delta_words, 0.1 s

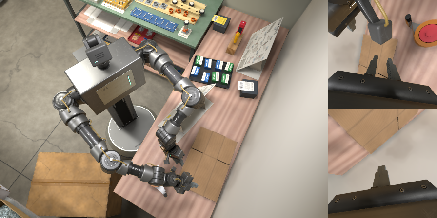R 150 1333 86, 73 67 -9, 51 -45 74, 0. L 64 1341 214, 35 83 -43, -77 51 37, 26. Base. Camera 2342, -2 92 38, 100 2 0

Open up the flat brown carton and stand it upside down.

R down 1 L down 2 tipaway 0 B500500500
